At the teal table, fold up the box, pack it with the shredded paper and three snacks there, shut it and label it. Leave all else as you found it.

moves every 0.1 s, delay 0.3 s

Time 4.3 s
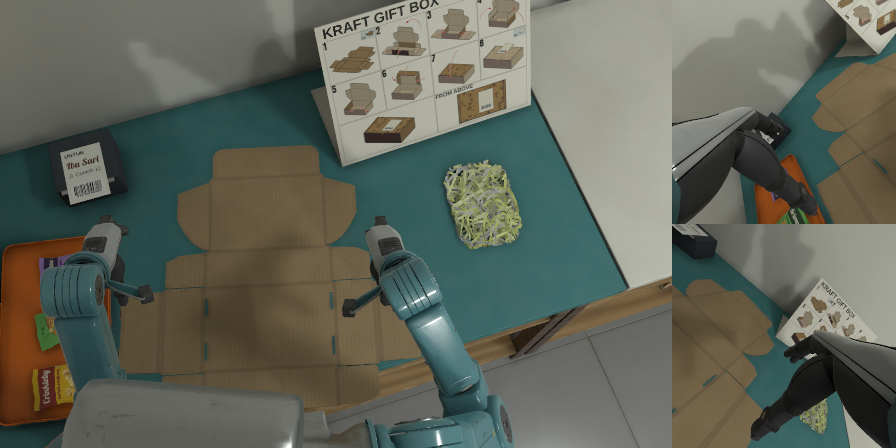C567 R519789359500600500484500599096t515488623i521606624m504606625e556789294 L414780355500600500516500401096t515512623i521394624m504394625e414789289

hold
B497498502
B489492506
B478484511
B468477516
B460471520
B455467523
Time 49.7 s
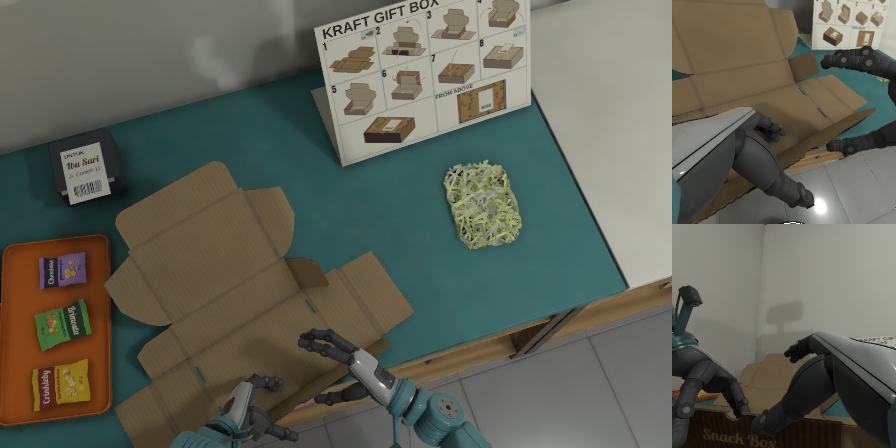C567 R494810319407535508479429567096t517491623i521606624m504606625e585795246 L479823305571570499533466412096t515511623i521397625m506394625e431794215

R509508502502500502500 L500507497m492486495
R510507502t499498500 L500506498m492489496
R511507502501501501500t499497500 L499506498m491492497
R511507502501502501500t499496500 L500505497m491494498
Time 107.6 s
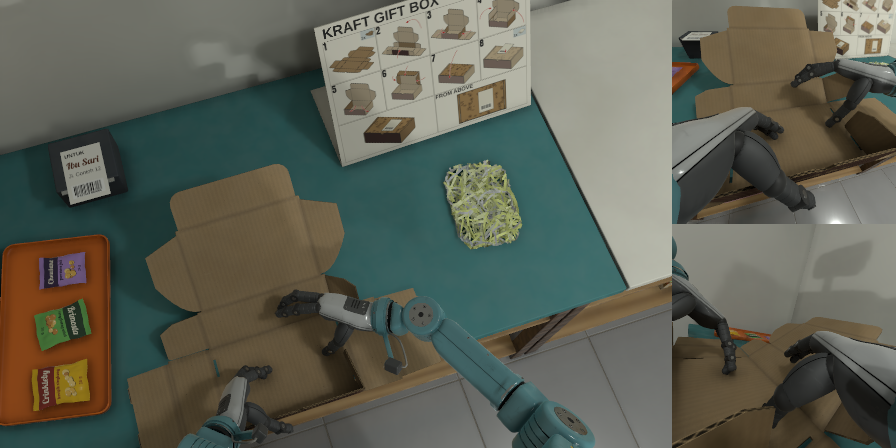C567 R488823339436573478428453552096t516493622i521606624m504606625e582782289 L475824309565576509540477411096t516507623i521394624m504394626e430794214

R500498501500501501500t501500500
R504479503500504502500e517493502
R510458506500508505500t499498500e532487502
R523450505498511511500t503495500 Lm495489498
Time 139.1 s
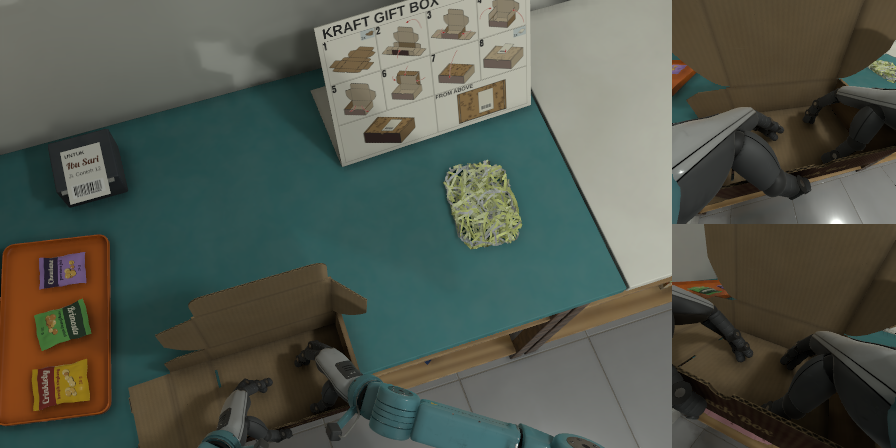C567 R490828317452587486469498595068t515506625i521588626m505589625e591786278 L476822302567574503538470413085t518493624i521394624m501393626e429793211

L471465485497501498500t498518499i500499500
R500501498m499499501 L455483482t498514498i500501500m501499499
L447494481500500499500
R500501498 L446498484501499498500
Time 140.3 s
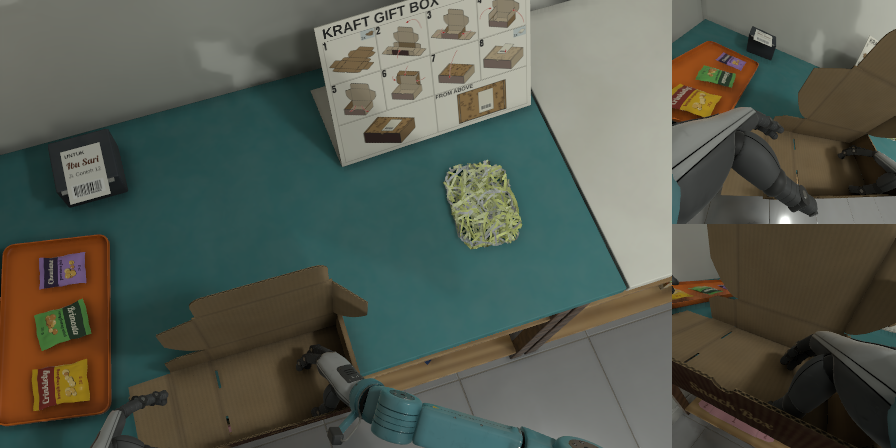C567 R491828315452587486469498595067t515506625i521588626m504588625e592786277 L430807299587539531546461420096t515512623i521394624m504394625e417787194

L496516529
L500505511
hold
L501500500
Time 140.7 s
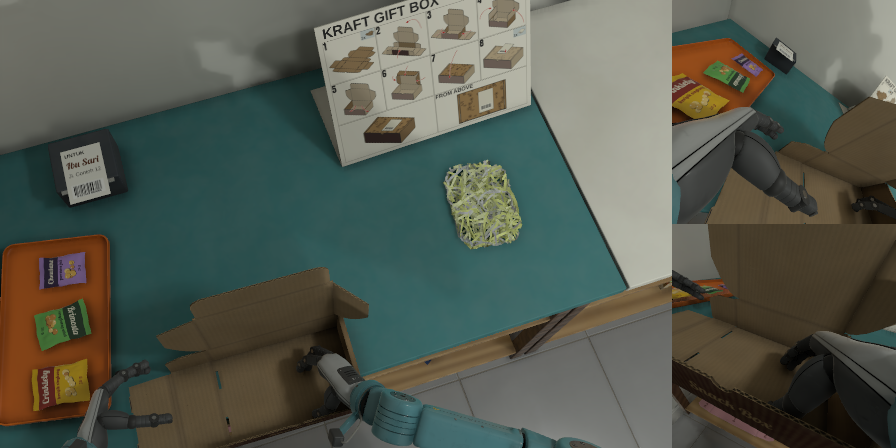C567 R491828315452587486469498595067t515506625i521588626m504587625e592786277 L425814312586530540550462422096t515512623i521394624m504394625e421791206

Rm500500501
hold
hold
hold
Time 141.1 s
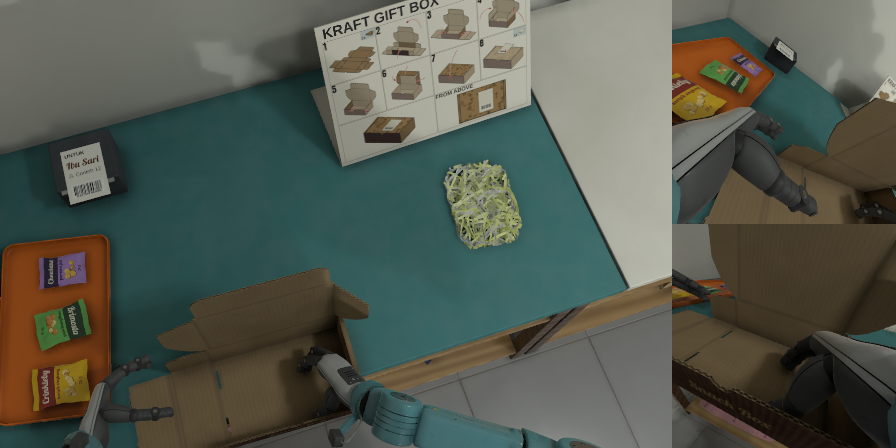C567 R491828315452587486469498595067t515506625i521588626m504587625e592786277 L425815312586531540550462422096t515512623i521394624m504394625e422791206

R500504500m499501500
R500507500
R500509499
R501510499
R501511499
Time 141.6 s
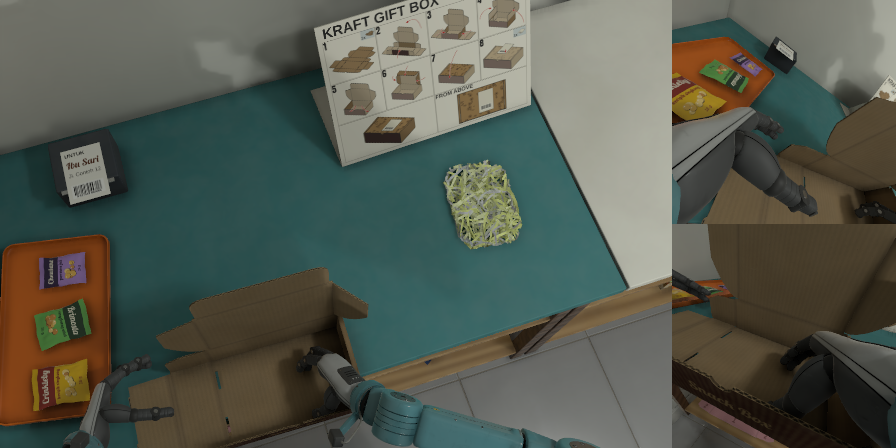C567 R490828315451586487469497595067t515506625i521588626m505587625e592786276 L425814312586531540550462422096t515512623i521394624m504394625e422791206

R501511499m498502502
hold
Rm497503503
Rm497504503
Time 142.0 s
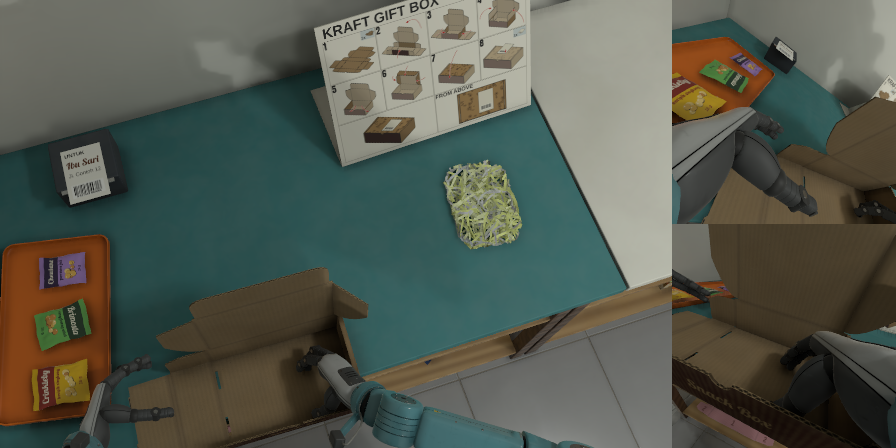C567 R490829315451586488469495595067t515505625i521588626m505586624e592786276 L425815312586531540550462422096t515512623i521394624m504394625e422791206

Rt499500499
R500512498m496505503
hold
R501513498m496506503
hold
Rt500500501m496507503
hold
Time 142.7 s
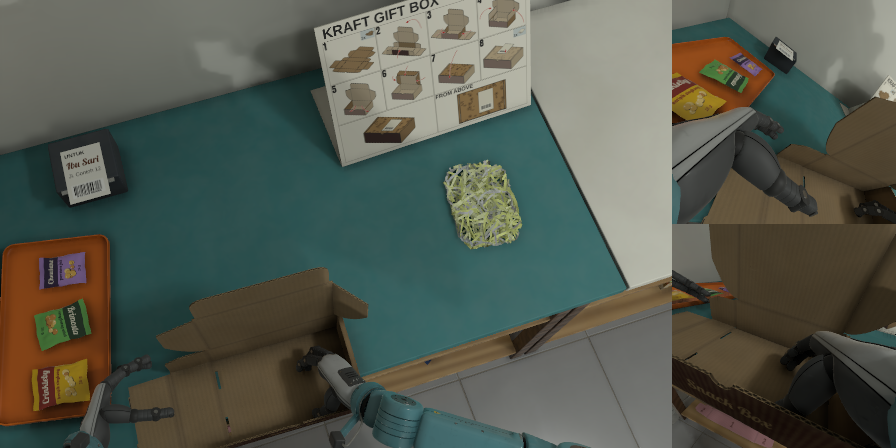C567 R490829315450586489470494595066t515506624i521588626m505586625e592787275 L425814312586531540550462422096t515512623i521394624m504394625e422791206

Rm496508503
hold
Rt501499500m495508503
hold
Rm495509503
hold
hold
Rt499500500m495510502
hold
hold
Rm496511502
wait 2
Rm496511502
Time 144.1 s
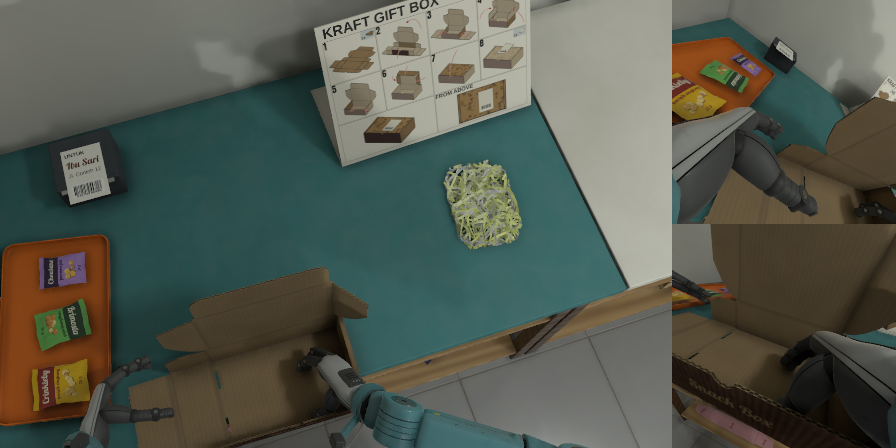C567 R490828315450586489469494595066t515506625i521588626m504587625e592787275 L425814312586531540550462422096t515512623i521394624m504394625e422791206

Rt500499499
Rm496512502
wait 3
Rt500498500m496513502
hold
Rt500497500
hold
Rm496514502 L502501503
Rm496514501 L513502508501501501500
L526503512502501501500
Rm496515501 L531504506
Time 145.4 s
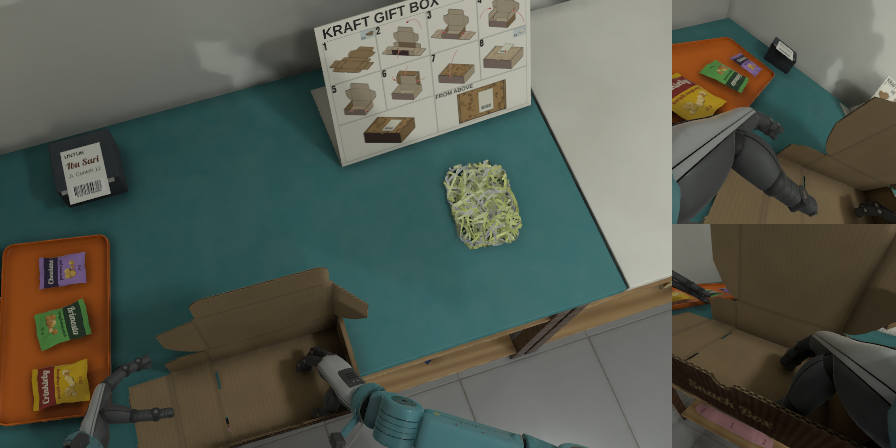C567 R490828315450586489469494595067t515506624i521588626m504587625e592787275 L425814312586531540550462422096t515512623i521394624m504394625e422791206

Rt500497500 L530504494500500501500e519507489
L525502482498499501500
R501513500 L521499476496499500500
Rm496515502 L525497479494498500500
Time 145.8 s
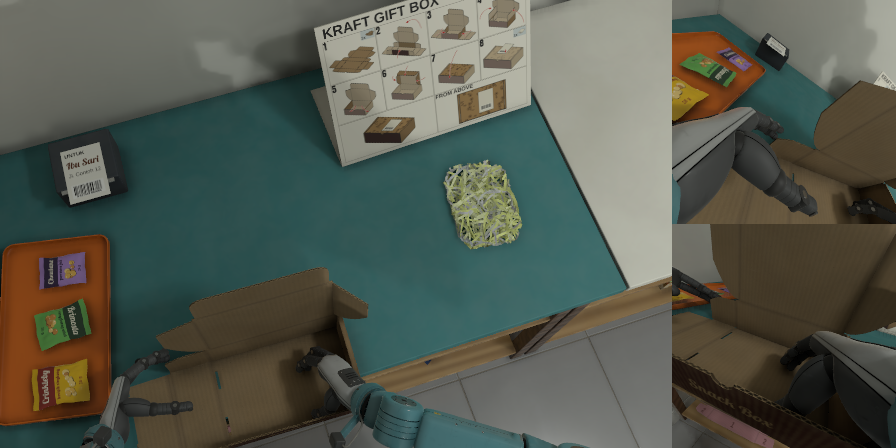C567 R490828315450586489469495595067t515506624i521588626m504587625e592787275 L437816314586532540550464421096t515512623i521394624m504394625e428793205

L531496486492496499500
L536495498490493498500m500502501
Rm496516502 L537495509487490497500i500501501m500502501e525506510
L535495520486487496500e516505522
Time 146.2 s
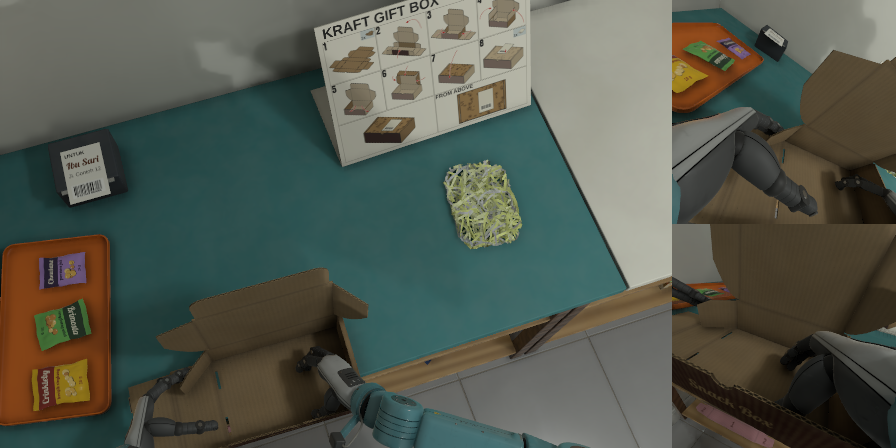C567 R490828315450586489469495595067t515506625i521588626m504588625e592787275 L448814305584535541553458426096t515512623i521393623m504392625e436794196

Rt500497499 L531496528487485496500e511504532
L523497531488486497500i500503501e507502537
L515498530490488497500e503500536
Rt500495500 L507499519494492498500e501499523
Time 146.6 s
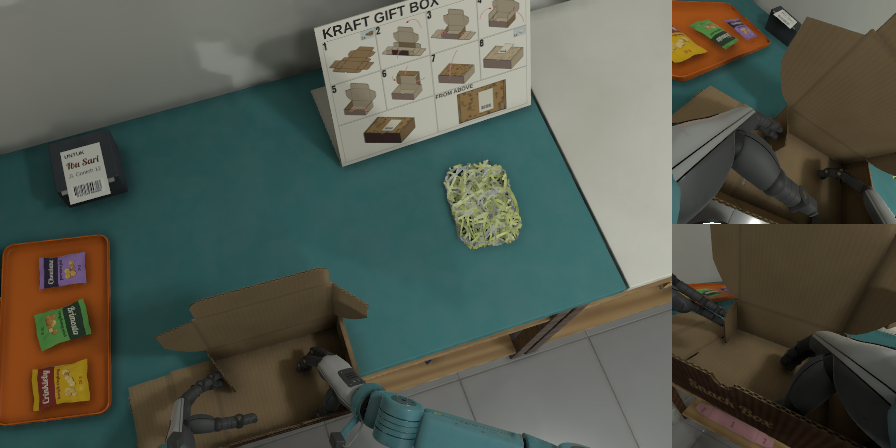C567 R490828315450586489469495595067t515506625i521588626m504588625e592787275 L461812311579539548561445444096t515512623i521393624m504394626e444797204

Rm496517502 Li501501500
L500501502i501500500
hold
Rm496517502 Li501499499
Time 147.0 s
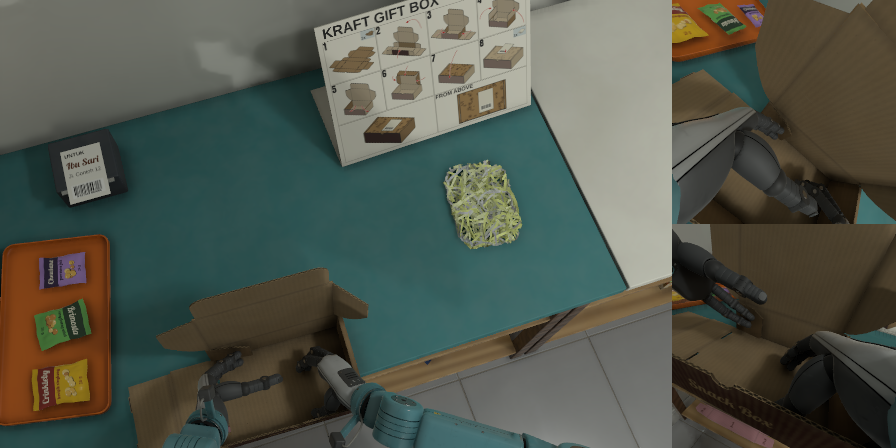C567 R490828315450586489469495595066t515506624i521588626m504587625e592787275 L467812320573542554567437460096t515512623i521396625m504394626e445797214

hold
Rm496518502
Rt500496499 Li501502501
Li501505502
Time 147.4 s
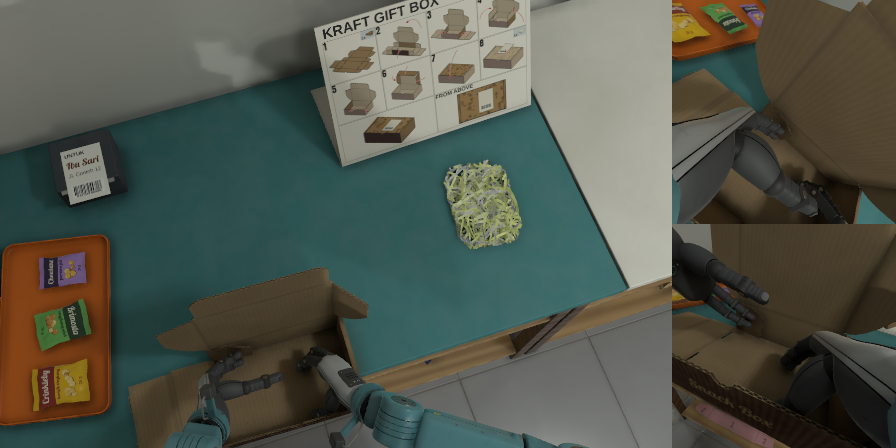C567 R490828315450586489470494595067t515506625i521588626m504588625e592787275 L467812320573542554566437460096t515512623i521396624m504394626e445797214

Rt500495499 Li501507502
Li500505501
Li500503501
Rm496519501 Li500504501
Rt500493499 Li500504501
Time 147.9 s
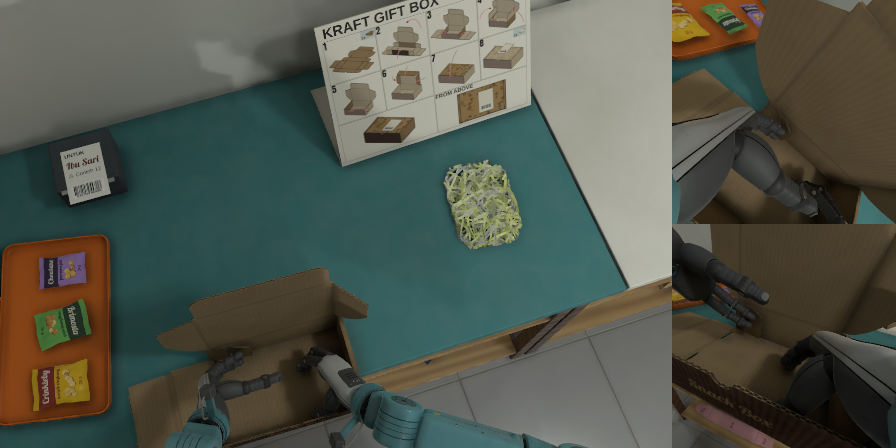C567 R490828315450586489470494595066t515507624i521588626m504587625e592787275 L467812320573542554566437460096t515512623i522401626m504394626e445797214

Li500502500
Li499501500
hold
Rt499493500 Li499501501
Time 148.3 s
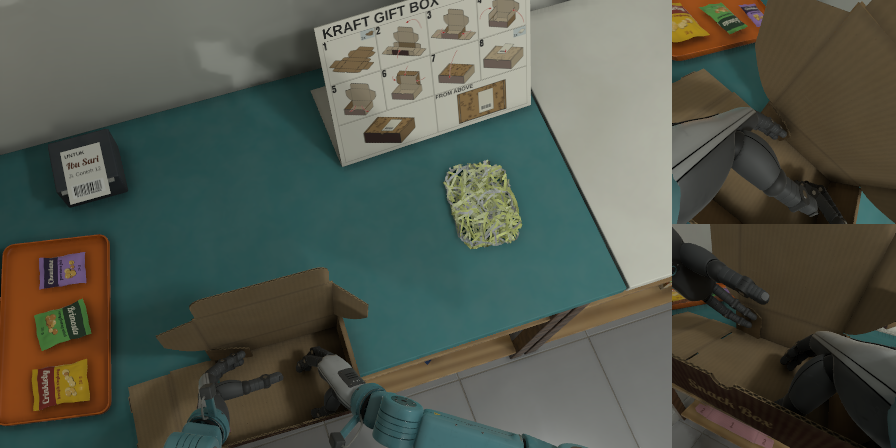C567 R490828315450586489470494595066t516507624i521588626m504587625e592787275 L467812320573542554566437460096t515512623i521406627m504394626e445797214

Rt499492500m496520502 L497501498501502500500i500501501
Rm495520501 L489503484506508502500i500499500e471497478
L479505471511514503500i501497499
L469506469513516503500i501493498
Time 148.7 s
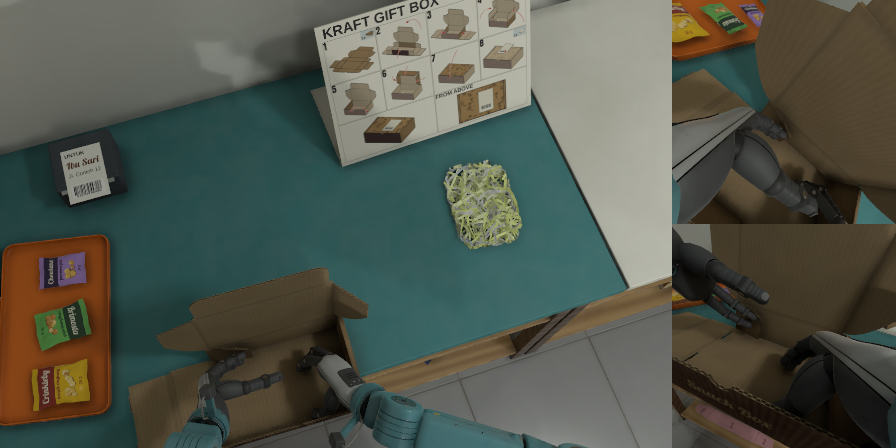C567 R490828315450586489470494595068t515505624i521588626m504587625e592787275 L467812320573542554566437460096t515512623i520406627m504394626e444797213

Rt500496499 L462506475514516503500i501490498
L458507482515515505500i500491498
L456506487516514507500
Rt500496499 L462505491515513508500i500498499
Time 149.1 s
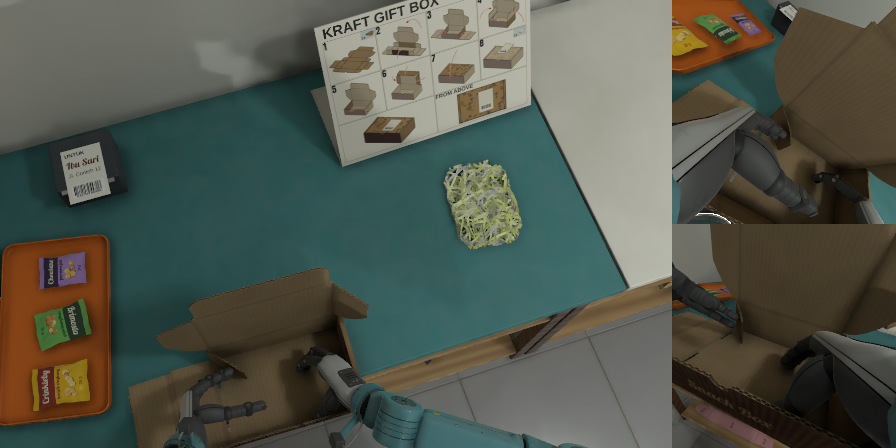C567 R490828315450586489470494595070t515504625i521588626m504589625e592787275 L457813308581538545559448438096t515512623i521402626m504394626e423791198

L468504494514512509500
Rm495518501 L471504495514511510500e483485499
Rm495517501 L471504493515512511500e509506493
L474503491517513511500e522517492
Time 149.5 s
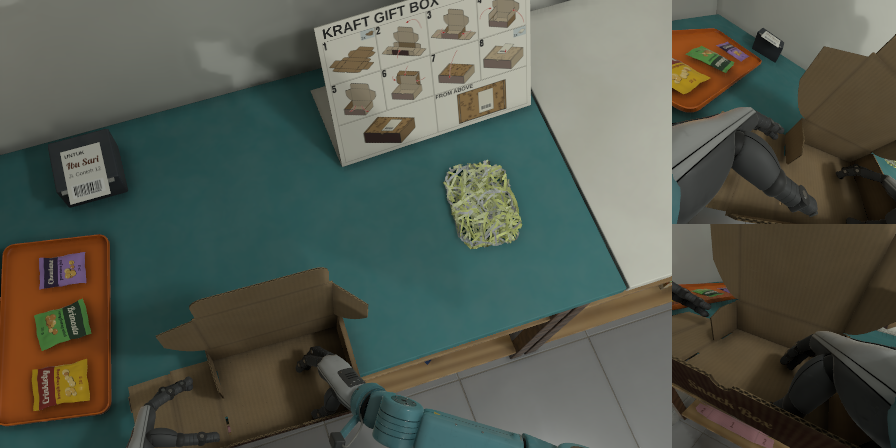C567 R490828315450586489469494595068t515505624i521588626m504589625e592787275 L441815302585538536548471418096t515512623i521396625m504394626e402776194

L482500488520511512500e525517491
L491497486522508513500
L501496484524505514500
Rm495516501 L509495484525503514500
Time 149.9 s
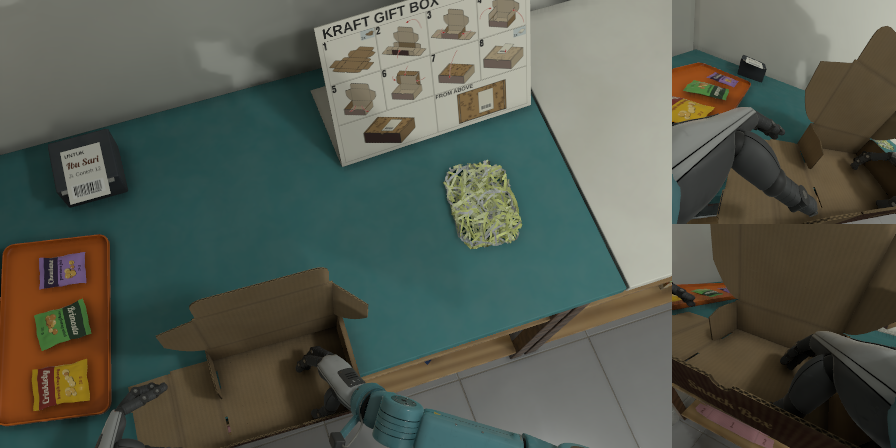C567 R490828315450586489469494595068t515506624i521588626m504589625e592787275 L428816297584545532534503406096t515512623i521398626m504394626e408781191

L515495484525502514500
L521495487524502514500
L528497504516503510500
Rt500494499 L531499523507503505500
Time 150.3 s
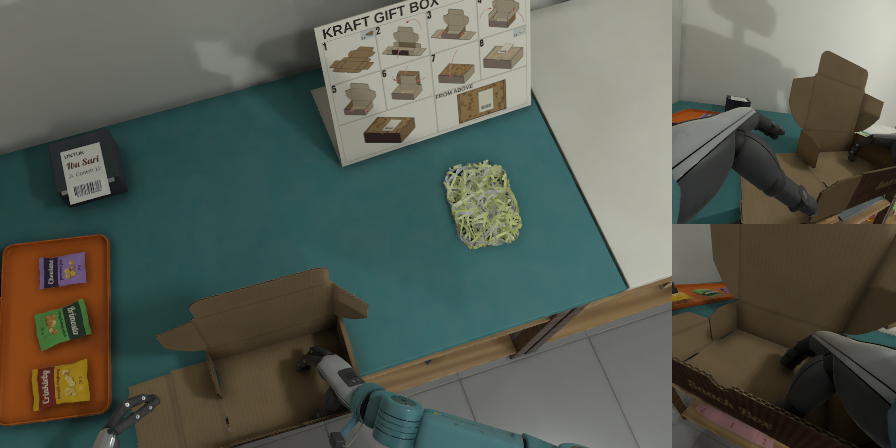C567 R490828315450586489469494595068t515506624i521588626m504589625e592787275 L431814290576548545524543413096t515512623i521398626m504394626e424787184

Rm495515501 L520499534502505504500
L508499538500508506500
L509499539499510507500
L520499537499512508500
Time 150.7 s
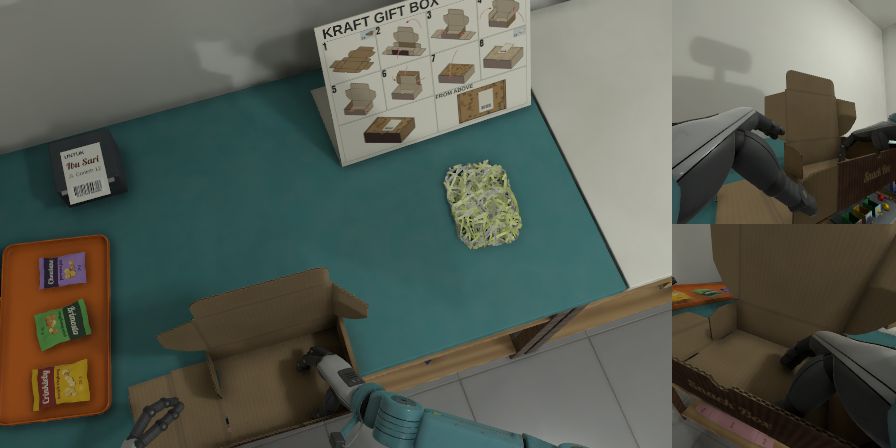C567 R490828315450586489469494595068t515506624i521588626m504589625e592787275 L442813295573548549516558420096t515512623i521398626m504394626e431792190

Rt500494499 L531499530500514509500t499498501
Rm495515501 L539500521500515509500t499497501
Rt500495499 L543500509500515508500e496498523
L544500499500515507500
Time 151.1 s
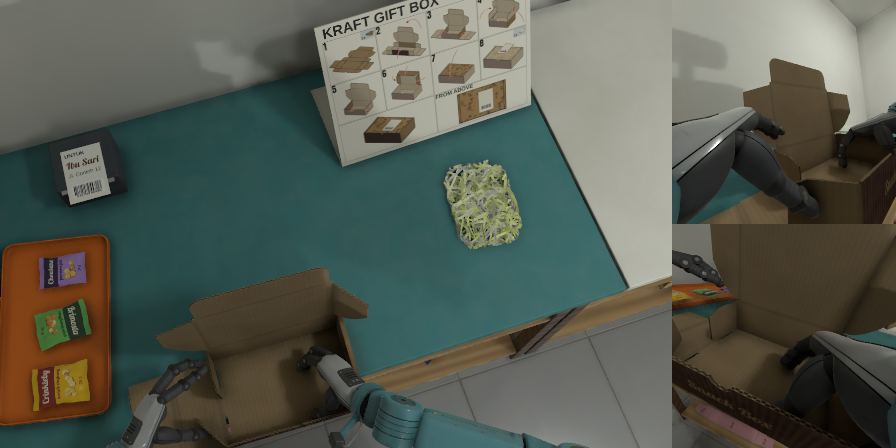C567 R490828315450586489469494595067t515506624i521588626m504589625e592787275 L450812311574558535493558419096t516514622i521398626m504394626e424792207

Rt500495499 L537501490500514505500t500497501
Rt500495499 L529501486500511504500
Rt500495499 L517501490500506502500t501499500
Rt500496499 L506501496t502500500
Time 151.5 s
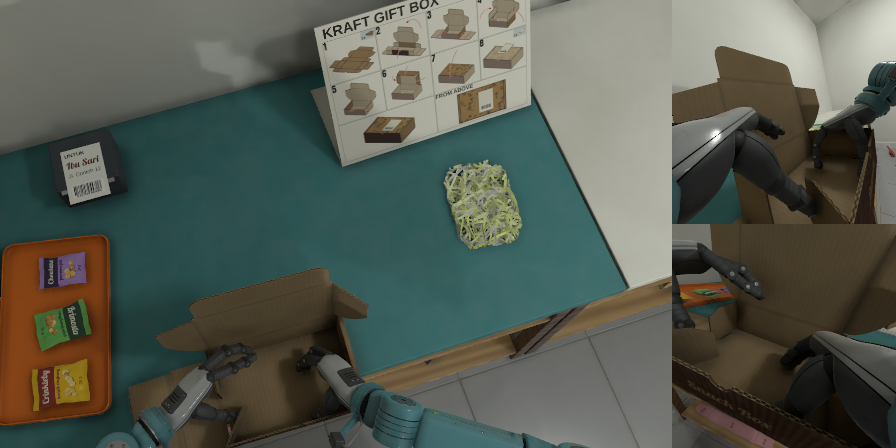C567 R490828315450586489469494595066t515507624i521588626m504589625e592787275 L468813311573566518469556423096t514512623i521398626m504394626e423791215

Rt500495499m495514501
L499501501500500500500
Lt502501499
Rt500493500
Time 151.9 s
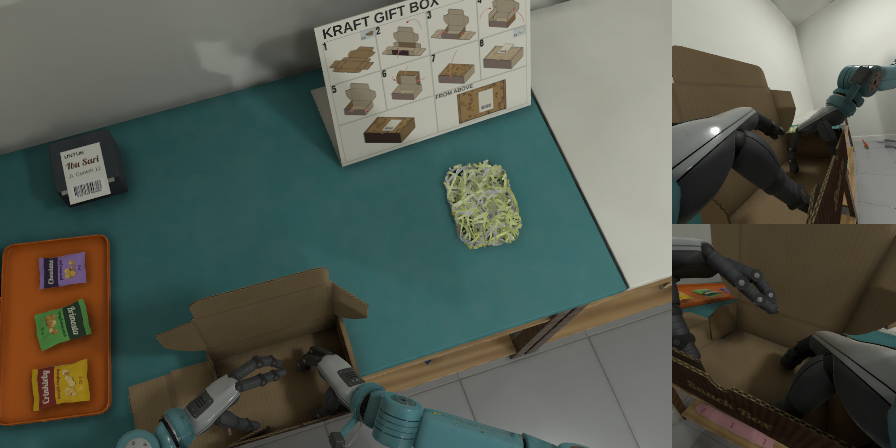C567 R490828315450586489469494595065t516509623i521588626m504589625e592787275 L472813308573567514464555425096t514510623i521398626m504394626e424791214

hold
Lt502500500
Lt502498501
Lt502496501
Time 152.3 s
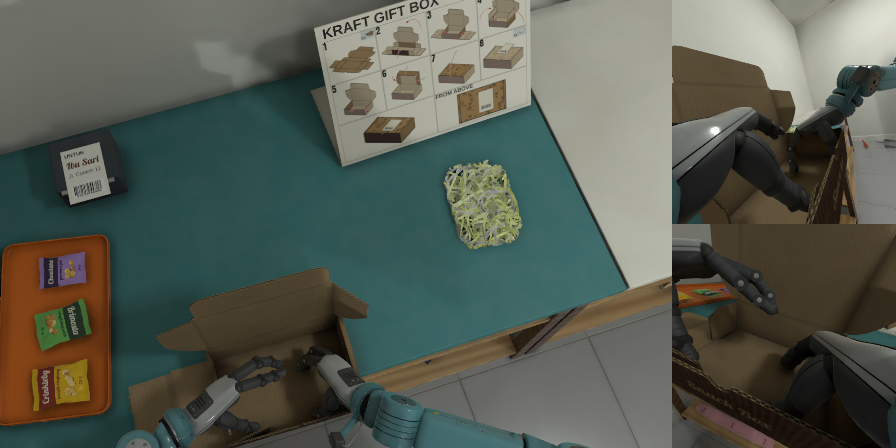C567 R490828315450586489469494595066t516507623i521588626m504589625e592787275 L472813308573567515464555425096t515510623i521398626m504394626e424791214

Rm495514502
Lt501498500
Rt499494499m495513502
Lt500501500
hold
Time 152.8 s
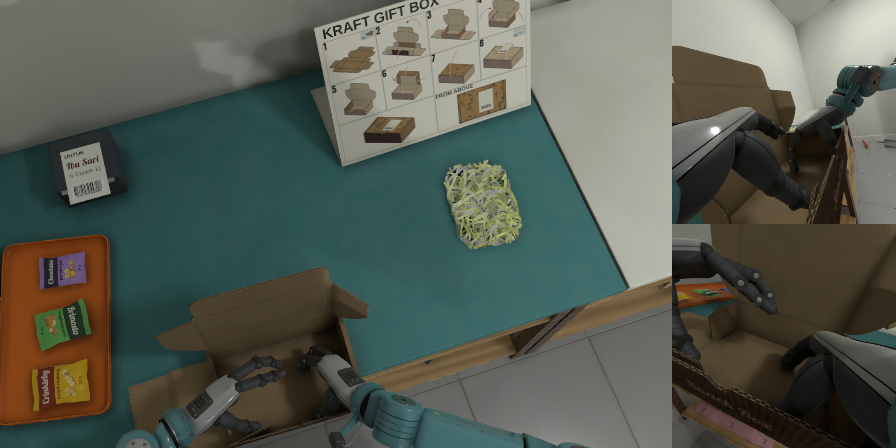C567 R490828315450586489469494595066t516508623i521588626m504589625e592787275 L472813308573567515464555425096t517506623i521398626m504394626e423791214

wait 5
Rt500493499
hold
hold
hold
Rt499492499
hold
hold
Rt499491499 Lt500501500
Rm496515501
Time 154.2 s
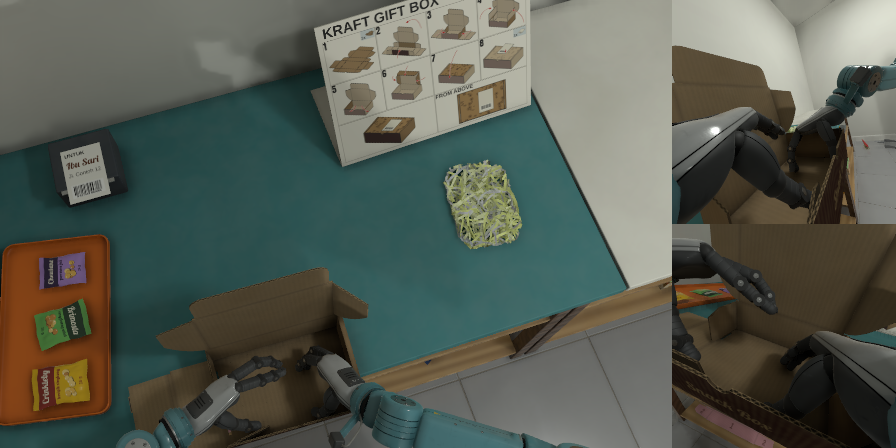C567 R490828315450586489470494595066t515507623i521588626m504588625e592787275 L472813308573567515464555425096t516507624i521398625m504394626e423791214

Rt499491498 Lt499501500
Rt499490498 L496500503499499499500t499500499
L474500511499491496500
L450500516499482493500
Rt499488498 L438502502500479490500t500503501
Rt499487498 L438503484500478489500t500504501
Rm495517502 L444506467498479489500t500504500
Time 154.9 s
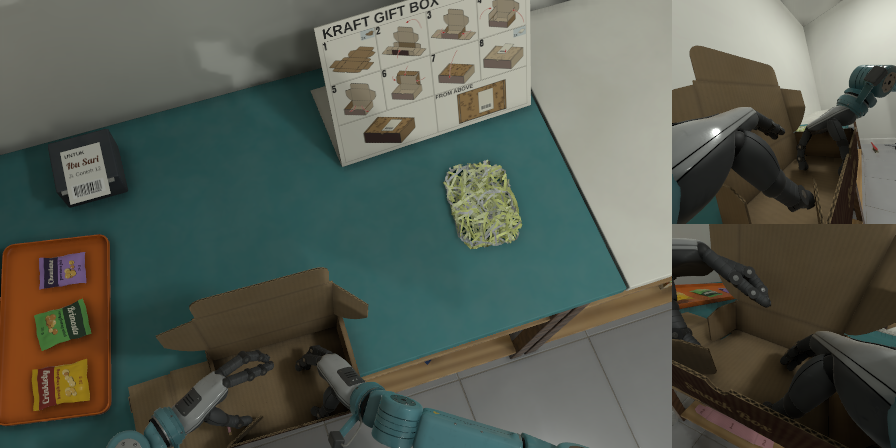C567 R490828315450586489470494595065t516508622i521588626m504587625e592787275 L458812312574562527481557420096t515507623i521398625m504394626e423791213

L452509457497481489500
L457512453497482489500t500501500
R502514497 L461517455497484490500t500501500
Rm495518502 L467530469498489493500
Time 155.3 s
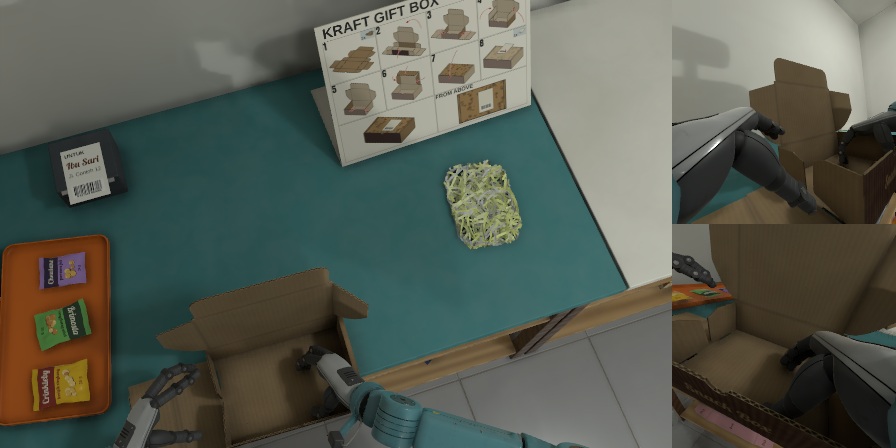C567 R490828315450586490470494595065t516507622i521588626m504587625e592787275 L437814300573552545511556418096t515511623i521398625m504394626e426791194

L474542485499495497500
L481537504
Rm495519502 L486524517
Rt498487498 L489511526e487502529
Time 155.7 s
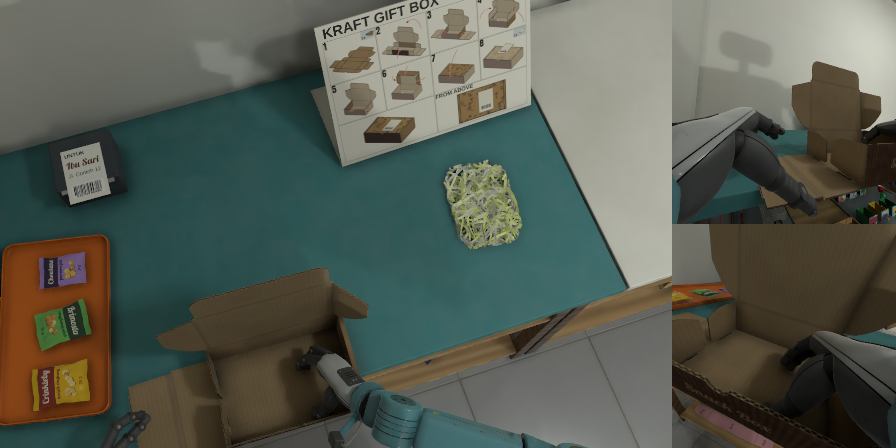C567 R490828315450586490470494595065t516507622i521588626m504587625e592787275 L421828286569546556531551420096t515512623i521398625m504394626e431791187

L491503528e488500525
Rm495520501 L494500518e493499515
L498500507
hold
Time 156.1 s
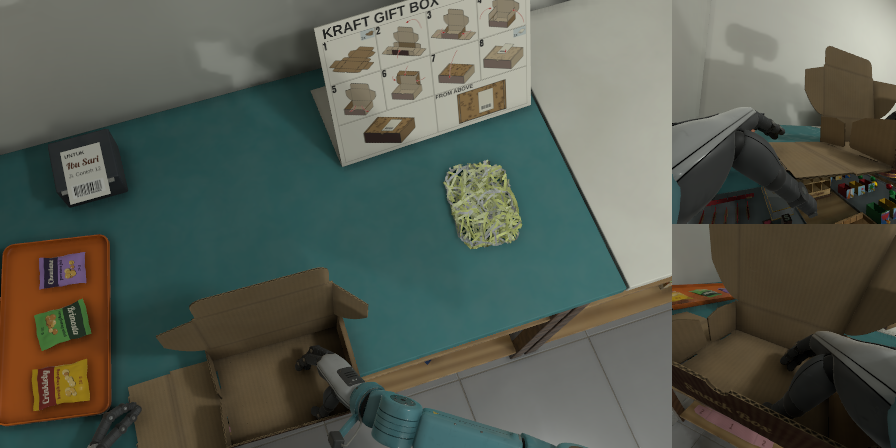C567 R490828315450586490470494595066t515507622i521588626m504587625e592787275 L417832296569546556531552420096t515512623i521398625m504394626e427792200

Rt499487498
hold
hold
Rm496512501 Le505502502
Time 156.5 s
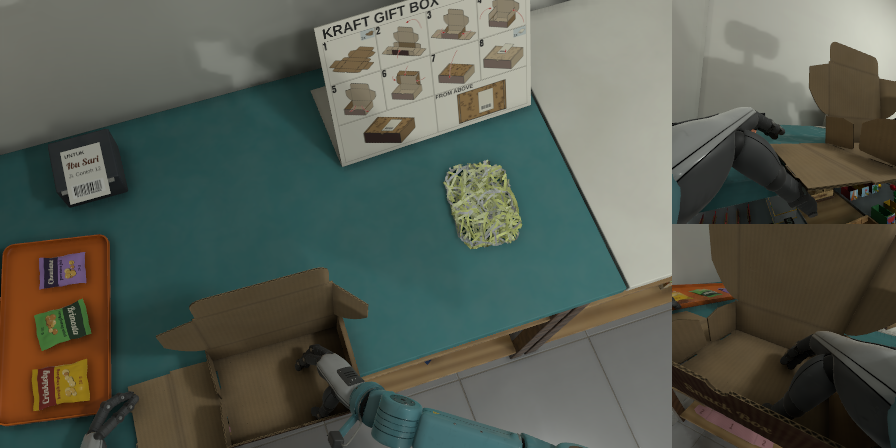C567 R490828315450586490470494595069t515506623i521588626m504592625e591787275 L416832297569546556530551420096t515512623i521398625m504394626e426792202

Rm496509501 Le513505507
Rt498488497m496506501 Le518507511
Rm496503502 Le520507513
Rm496499502 Le520506515
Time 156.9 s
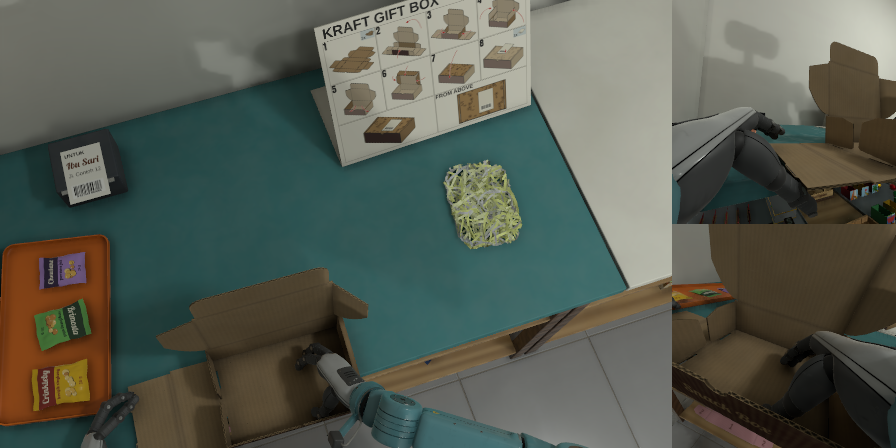C567 R490829316450586490470494595073t516505623i521588626m504598625e592787275 L416832297569546556530551420096t515513623i521398625m504394626e429793203

Rt497488498m496496503 Le519504517
R502514495t497490498m496494502 Le518503519
Rt497488498m497492502
Rt497491498m497490502 Le505501507
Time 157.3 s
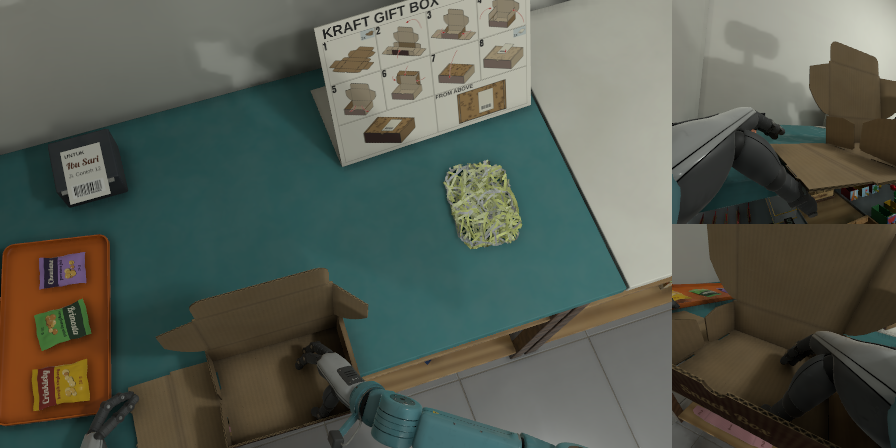C567 R490829316450586491470493595076t516503622i521588626m504599626e591787275 L416832297569546556531551420096t515512623i521398625m504394626e437796209

Rt496490498m497488502
Rt497492498m497486501
Rt496491498m497485501
Rt497493498m497483500
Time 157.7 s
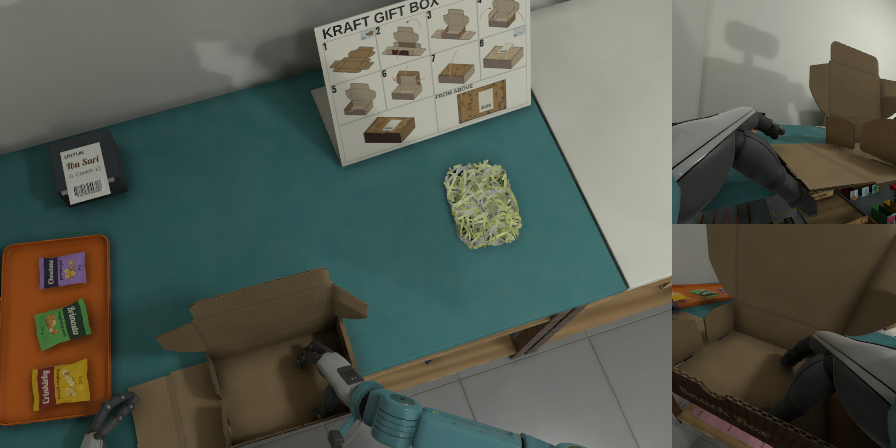C567 R490829316450586491470493595077t515501622i521588626m504598626e591787275 L417832297569546556531551420096t515512623i521398625m504394626e440796213

Rt497493498m497482500 L499491500499499499500e501500492
R503515493m498481500 L499479501498498498500e501501483
R503515493t499496499m498481500 L502470502498499498500e500500477
Rm498480500 L504465503498499498500e496499474
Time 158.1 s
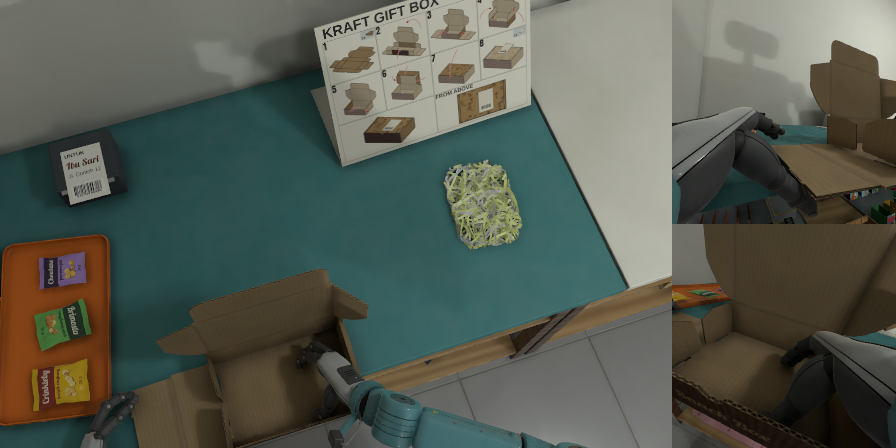C567 R490829316450586491470493595080t514497621i521588626m504596625e591787275 L416830297569546556531551420096t515512623i521398625m504394626e440796212

Rm497479499 L507466506495497497500e492497471
L510468509491494496500e488494470
Rm497486500 L513473511486491494500e490494474
Rt500501500m497490501 L513478512482487492500e495496482
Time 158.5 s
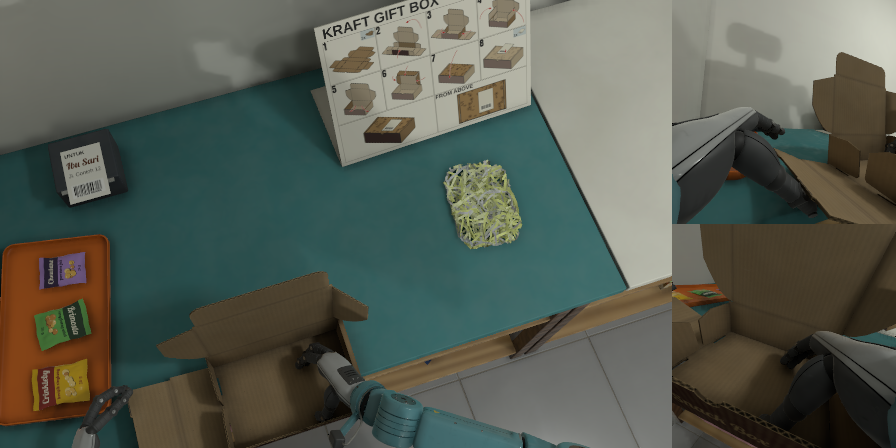C567 R490829316450586490469493595078t513494620i521588626m505587624e592787275 L418817298569547555535545418096t515513623i521398625m504394626e439796201

Rt500502501m497494502 L511485513482484492500t501499501e505500492
Rt502509504m497496503 L509490512483481492500t502498501e513503501
Rt502510504m497498503 L507495510483480492500e518504507
Rt502511503m497500504 L506497509483479492500e520505512
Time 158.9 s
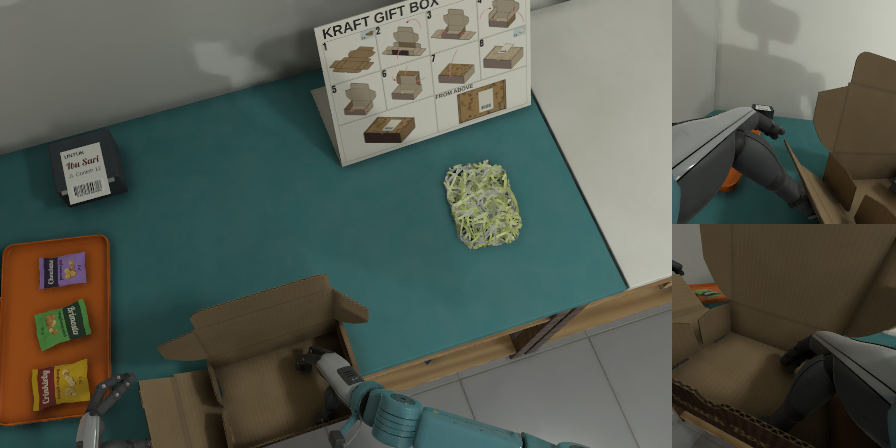C567 R490829316450586490469494595074t513495621i521588626m504580623e592787275 L423807304563554555556518419096t514513623i521398625m504394626e437794193

Rt501509501m497501503 L507498508483478492500t503499501e523505516
Rt500507500m497502503 L510499507484477492500e525505519
R502515496t500503500m496504503 L513499506486477492500t503500500e526504520
Rt500499500m496505503 L515499505488476493500e526503519
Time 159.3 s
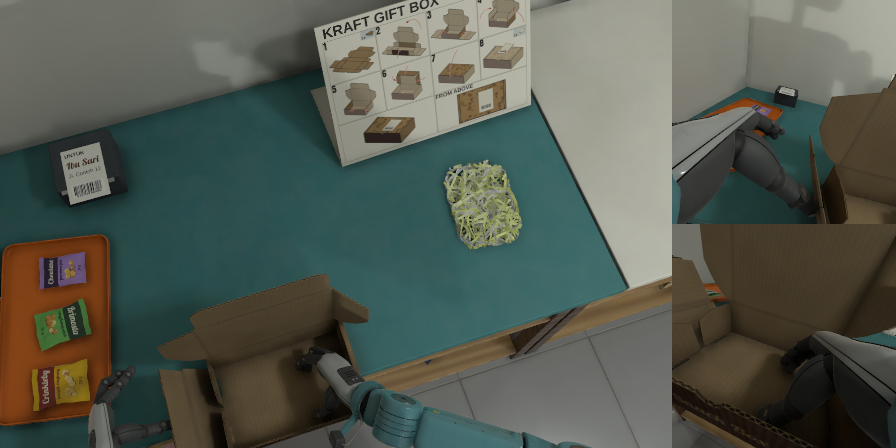C567 R490829315450586489469494595063t515506624i521588626m504581624e592787275 L426805307552562559579493439096t515511623i521398625m504394626e445796198

Rm496506503 L517499505490477494500t502501500e524501518
Rm496507503 L518500504491479495500t501501500e520499516
R502514498m496508503 L513501503494486496500e512499511
Rt500499500m496509503 Lt500501500e504500505
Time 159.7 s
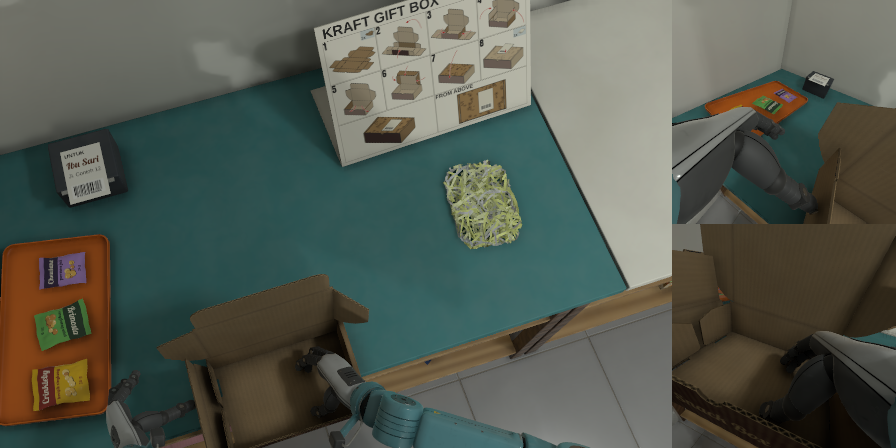C567 R490829315450586489469494595064t515507624i521588626m504582624e592787275 L432805309537567565593476471096t516511623i521398625m504394626e455797205

Rm496510503 L500502501499499500500
Rm496511503
Rm496512503 Lt499501500
Rm496513503
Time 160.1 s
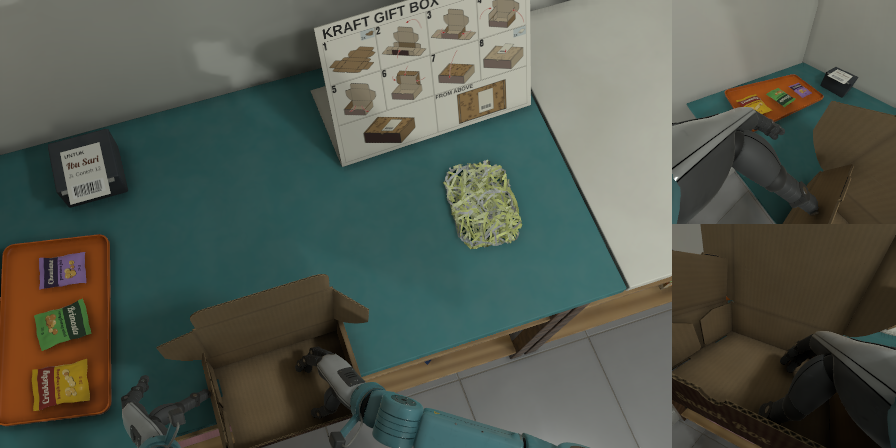C567 R490829315450586489469494595065t515506624i521588626m504583624e592787275 L434804309533568565594474480096t517512623i521398625m504394626e458797208

Rm496514503
Rm496514503 Lt499501500
Rm496515503 L500501502
Rm496516503 L500502503t498501500
Rm496517503
Rm496517503
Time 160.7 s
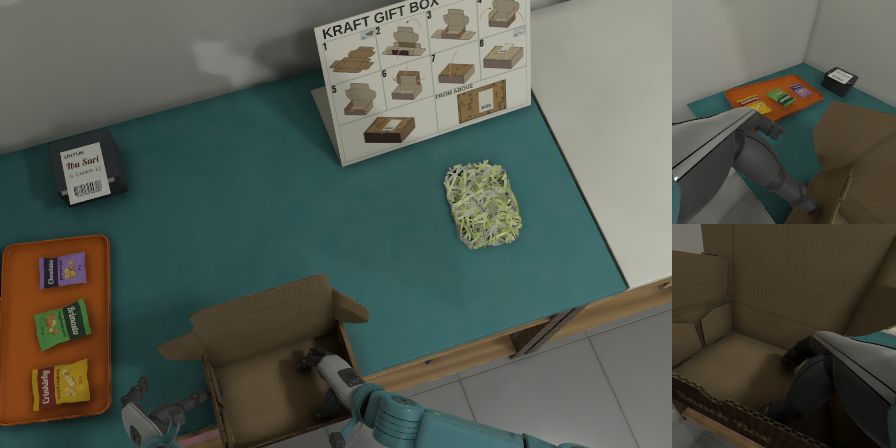C567 R490828315450586489469494595066t515506624i521588626m504584624e592787275 L434805309533568565594474480096t516512623i521397625m504394626e458797208

R501514500m496518503
Rm496519503
Le494501499
Rm496519502 Lt500501500e480501497
R501513501m496520502 L499501502e468500496
